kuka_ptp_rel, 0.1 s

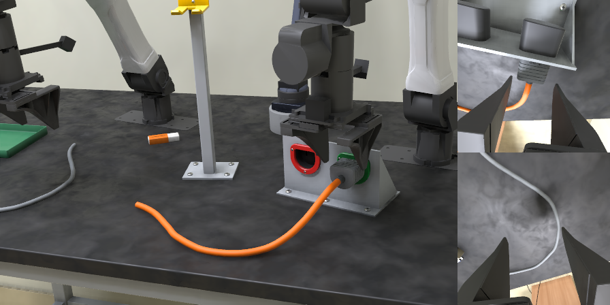R joints 0 27 72 83 89 0, 399 -295 115, -4 2 -100, 1 100 2, 75. L joints 11 6 104 67 90 8, 319 241 94, 4 -1 -100, 7 100 -1, 58. Camera 1215 615 503, -78 -50 -37, -51 86 -7

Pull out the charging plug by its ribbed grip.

L: PTP_REL {A1 0.35, A2 -0.05, A3 3.65, A4 -2.94, A5 0.11, A6 0.45}
